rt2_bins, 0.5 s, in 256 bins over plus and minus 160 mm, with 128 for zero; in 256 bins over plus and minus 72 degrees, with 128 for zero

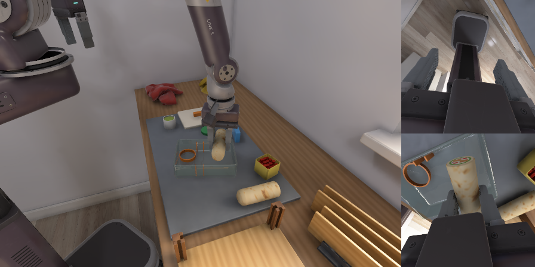R 331 -442 106, -1 0 -100, 41 -91 0, 37. L 282 54 347, 0 0 -100, 0 -100 0, 94. Base. Camera -95 -681 494, 66 47 -58, 56 -82 -3

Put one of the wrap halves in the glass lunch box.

0 142 131 126 128 128 142 157 128 128 128 128 128 128 0 128 128 128
